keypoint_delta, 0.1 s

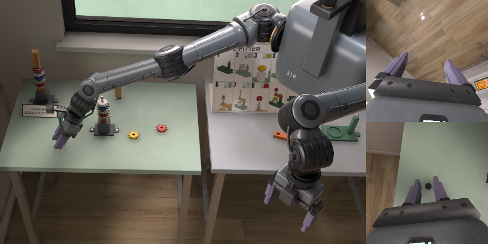R -369 1358 1187, -49 86 -16, -32 -1 95, 33. L 307 930 632, 0 100 0, 72 0 -69, 94. Base. Camera 1390, 5 72 70, 100 -7 0

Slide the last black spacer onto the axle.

R501513502500499498499499498 L500500500 B500500500
